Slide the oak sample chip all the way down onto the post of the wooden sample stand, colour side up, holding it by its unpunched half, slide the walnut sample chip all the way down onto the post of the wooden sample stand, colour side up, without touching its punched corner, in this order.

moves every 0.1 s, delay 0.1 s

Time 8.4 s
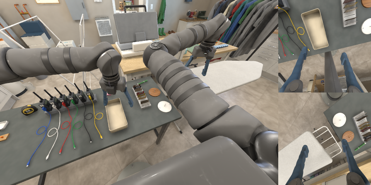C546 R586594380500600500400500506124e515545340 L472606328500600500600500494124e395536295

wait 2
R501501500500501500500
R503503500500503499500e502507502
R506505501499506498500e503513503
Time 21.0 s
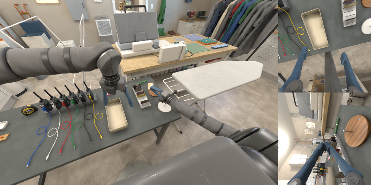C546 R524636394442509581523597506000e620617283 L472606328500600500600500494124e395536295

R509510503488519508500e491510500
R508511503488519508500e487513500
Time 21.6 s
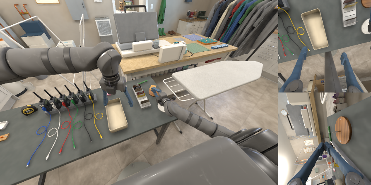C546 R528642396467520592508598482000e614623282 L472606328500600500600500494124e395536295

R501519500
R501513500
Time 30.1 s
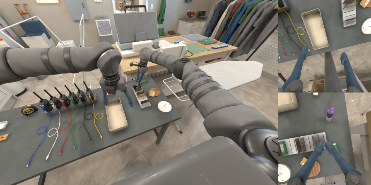C546 R496643418477597494467498594008e550566349 L472606328500600500600500494124e395535295

R499502500
hold
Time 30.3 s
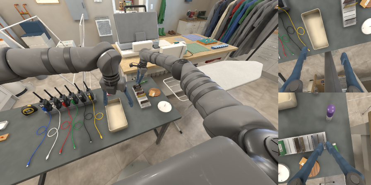C546 R496644418478597495466497594008e550566349 L472606328500600500600500494124e395536295

hold
R501506500
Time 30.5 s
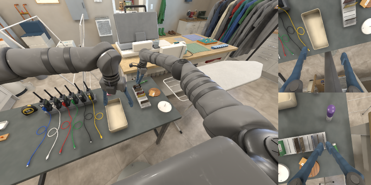C546 R496644418478597495466497594008e550566349 L472606328500600500600500494124e395536295

R502512500
R502519499
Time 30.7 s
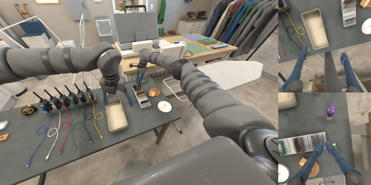C546 R496645418478597495466497594008e550567349 L472606328500600500600500494124e395536295

R501522499
R501521498
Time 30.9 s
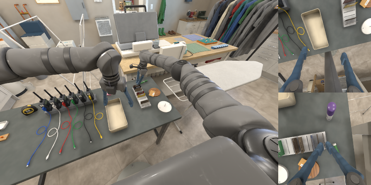C546 R496648418478597495466497594008e549569349 L472606328500600500600500494124e395536295

R501518498
R501512499
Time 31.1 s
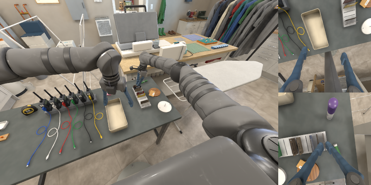C546 R496651417478597495466497594008e549571349 L472606328500600500600500494124e395536295

hold
R500502500
